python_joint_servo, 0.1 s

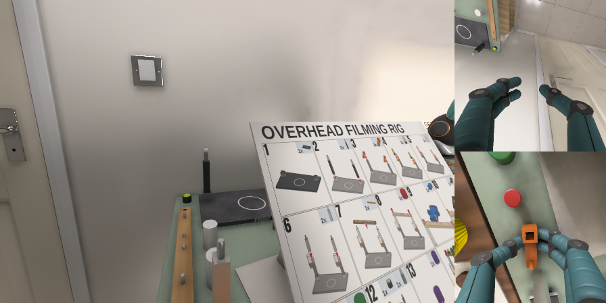R joints 74 131 -129 103 -53 30 88, 71 -653 16, -1 1 -100, 68 73 0, 17, tips 0 -17 144, 12 17 146, -12 17 145. L joints 150 -11 96 48 103 109 64, 576 -2 532, 38 -18 -91, 42 91 0, 28, tips 0 23 145, 12 -22 147, -12 -22 147. Torso joints 449. Base. Head -46 11. Camera 170 -67 267, 69 -70 -18, -72 -70 0
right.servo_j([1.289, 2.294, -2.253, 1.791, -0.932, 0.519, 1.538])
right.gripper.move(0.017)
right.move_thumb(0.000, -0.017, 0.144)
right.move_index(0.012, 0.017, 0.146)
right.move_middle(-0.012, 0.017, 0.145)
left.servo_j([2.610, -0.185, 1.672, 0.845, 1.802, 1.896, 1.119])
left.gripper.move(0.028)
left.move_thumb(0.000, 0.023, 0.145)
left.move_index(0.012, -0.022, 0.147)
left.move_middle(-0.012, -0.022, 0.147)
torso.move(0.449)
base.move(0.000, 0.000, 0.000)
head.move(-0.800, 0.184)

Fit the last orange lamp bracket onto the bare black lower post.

right.servo_j([1.288, 2.293, -2.252, 1.791, -0.933, 0.519, 1.539])
right.gripper.move(0.002)
right.move_thumb(0.000, -0.010, 0.142)
right.move_index(0.012, 0.010, 0.144)
right.move_middle(-0.012, 0.011, 0.143)
head.move(-0.798, 0.185)
